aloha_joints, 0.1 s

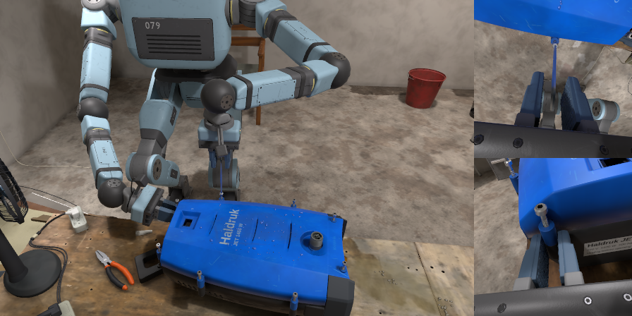R joints 45 -3 -44 46 -78 54 -85, 708 126 101, 6 96 -27, 100 -6 0, 15. L joints 71 38 -72 90 -105 96 -131, 656 248 248, 0 0 -100, 2 -100 0, 23. Torso joints 151. Camera 1342 374 742, -81 -10 -57, -12 99 -1
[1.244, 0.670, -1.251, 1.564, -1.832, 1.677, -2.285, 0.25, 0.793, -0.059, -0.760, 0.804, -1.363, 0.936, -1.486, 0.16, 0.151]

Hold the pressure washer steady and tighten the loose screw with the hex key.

[1.244, 0.670, -1.250, 1.564, -1.831, 1.676, -2.289, 0.25, 0.792, -0.059, -0.760, 0.805, -1.363, 0.935, -1.486, 0.00, 0.151]
